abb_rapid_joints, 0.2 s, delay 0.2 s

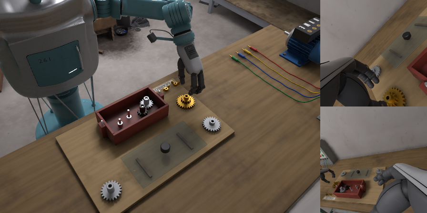R joints 99 63 -20 117 -69 91 -92, 436 -205 294, -12 82 -56, 98 0 -21, 96, tips 15 -12 123, 21 106 124, 4 106 125. L joints 101 52 -58 99 64 -89 40, 635 289 93, 0 0 -100, -100 0 0, 39, tips 15 -20 124, 24 -73 126, 6 -74 126. Torso joints 127. Camera 1074 -132 655, -55 39 -74, 56 83 3
T_ROB_R: MoveAbsJ [99.2,62.6,-20.4,116.8,-69.0,90.7,-92.3], vmax, fine, tool0;
T_ROB_R: g_MoveTo 96.0;
T_ROB_R: Set_thumb [15.0,-12.0,123.1];
T_ROB_R: Set_index [21.2,105.6,124.3];
T_ROB_R: Set_middle [4.0,106.3,125.3];
T_ROB_L: MoveAbsJ [101.0,51.8,-57.8,99.3,63.9,-89.3,39.7], vmax, fine, tool0;
T_ROB_L: g_MoveTo 38.7;
T_ROB_L: Set_thumb [14.6,-20.1,124.3];
T_ROB_L: Set_index [23.8,-73.4,125.5];
T_ROB_L: Set_middle [6.0,-74.1,125.7];
Set_torso [127.3];

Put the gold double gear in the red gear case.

T_ROB_L: MoveAbsJ [98.6,52.7,-58.2,100.6,62.6,-87.4,40.4], vmax, fine, tool0;
T_ROB_L: g_MoveTo 28.1;
T_ROB_L: Set_thumb [15.2,-25.4,124.3];
T_ROB_L: Set_index [23.8,-68.1,125.5];
T_ROB_L: Set_middle [6.0,-67.6,125.7];
